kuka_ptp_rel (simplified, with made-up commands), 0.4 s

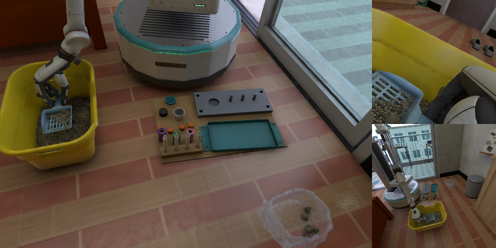R joints 48 66 100 9 -35 29, 518 -459 99, 25 2 -97, 43 -90 9, 16, tips 21 46 177, 31 83 180, 6 82 179, -15 62 158, -31 63 143. Torso joints 24. Base. Camera 1213 119 895, -62 -2 -78, -9 100 4

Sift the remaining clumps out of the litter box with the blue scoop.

PTP_REL {A1 -3.35, A2 -0.77, A3 -5.03, A4 24.67, A5 8.13, A6 -30.80}
GRIP(1.4)
